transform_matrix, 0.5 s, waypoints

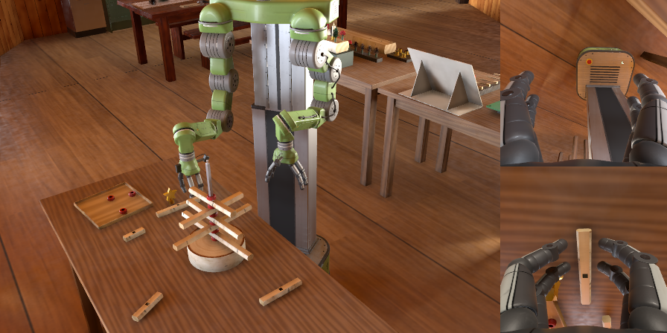R 417 -168 58, 0 0 -100, 48 88 0, 39, tips 19 -28 146, 18 27 147, -18 27 146, -18 -27 147. L 252 173 90, 0 0 -100, 0 -100 0, 126, tips 18 74 147, 18 -74 147, -18 -74 147, -18 74 147. Base. Camera 1846 910 1131, -76 -43 -48, -46 89 -6
right matrix: -0.876 0.483 -0.002 0.417 0.483 0.876 0.000 -0.168 0.002 -0.001 -1.000 0.058; gripper: 0.039; thumb: 0.019 -0.028 0.146; index: 0.018 0.027 0.147; middle: -0.018 0.027 0.146; ring: -0.018 -0.027 0.147
left matrix: 1.000 0.000 -0.002 0.252 0.000 -1.000 0.000 0.173 -0.002 0.000 -1.000 0.090; gripper: 0.126; thumb: 0.018 0.074 0.147; index: 0.018 -0.074 0.147; middle: -0.018 -0.074 0.147; ring: -0.018 0.074 0.147
base: 0.000 0.000 0.000

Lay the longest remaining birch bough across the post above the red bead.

right matrix: -0.876 0.483 -0.002 0.417 0.483 0.876 0.001 -0.166 0.002 0.000 -1.000 0.017; thumb: 0.019 -0.029 0.146; index: 0.018 0.028 0.147
left matrix: 1.000 0.000 -0.002 0.252 0.000 -1.000 0.000 0.172 -0.002 0.000 -1.000 0.090
